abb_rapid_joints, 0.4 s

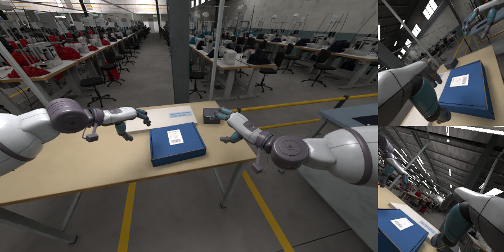R joints -22 97 24 141 143 37 -64, 607 -230 223, 68 30 -66, 60 28 75, 80, tips 21 8 153, 30 108 155, 6 108 154. L joints 98 62 -73 119 73 -38 6, 701 125 194, 25 -22 -94, -57 76 -33, 80, tips 21 -8 153, 30 -108 154, 6 -108 154. Torso joints 436. Base. Camera 221 -17 581, 76 -15 -63, -20 -98 0
T_ROB_R: MoveAbsJ [-21.8,97.4,23.8,141.3,143.1,36.9,-63.7], vmax, fine, tool0;
T_ROB_R: g_MoveTo 79.6;
T_ROB_R: Set_thumb [21.3,8.1,153.5];
T_ROB_R: Set_index [30.0,108.0,154.7];
T_ROB_R: Set_middle [5.8,108.3,154.3];
T_ROB_L: MoveAbsJ [98.0,61.9,-73.2,119.2,73.0,-38.3,5.9], vmax, fine, tool0;
T_ROB_L: g_MoveTo 79.7;
T_ROB_L: Set_thumb [20.8,-8.0,153.2];
T_ROB_L: Set_index [30.3,-108.3,154.4];
T_ROB_L: Set_middle [5.5,-107.9,154.3];
Set_torso [435.9];
Set_base [0.0,0.0,0.0];

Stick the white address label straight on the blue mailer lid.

T_ROB_R: MoveAbsJ [-21.7,97.5,23.8,141.3,143.2,37.0,-63.9], vmax, fine, tool0;
T_ROB_R: g_MoveTo 80.0;
T_ROB_R: Set_thumb [21.3,7.9,153.4];
T_ROB_R: Set_index [30.0,108.2,154.7];
T_ROB_R: Set_middle [5.8,108.5,154.3];
T_ROB_L: MoveAbsJ [89.1,74.9,-67.5,128.8,56.7,-27.3,25.3], vmax, fine, tool0;
T_ROB_L: Set_thumb [21.0,-7.7,153.2];
T_ROB_L: Set_index [30.3,-108.5,154.4];
T_ROB_L: Set_middle [5.5,-107.2,154.4];
Set_base [0.1,0.0,0.0];
